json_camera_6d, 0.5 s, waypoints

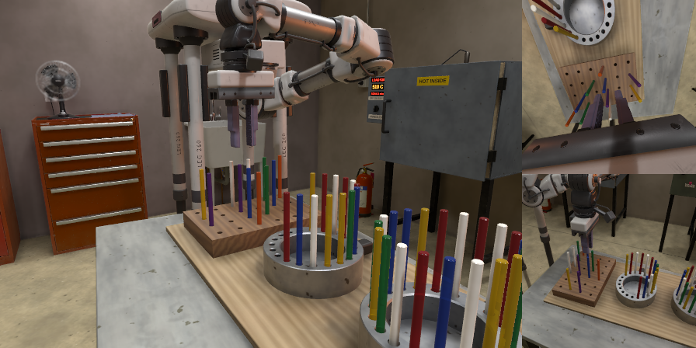R -32 -62 640, 2 97 22, -85 13 -50, 22. Base. Camera 289, -2 -97 -23
{"arm": {"position": [-0.032, -0.062, 0.640], "rotation": [0.519, 0.182, -0.835, -0.855, 0.132, -0.502], "gripper": 0.022}, "base": [0.000, 0.000, 0.000]}

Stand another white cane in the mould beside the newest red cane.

{"arm": {"position": [-0.062, -0.053, 0.726], "rotation": [0.431, 0.203, -0.879, -0.902, 0.114, -0.416], "gripper": 0.022}, "base": [0.000, 0.000, 0.000]}
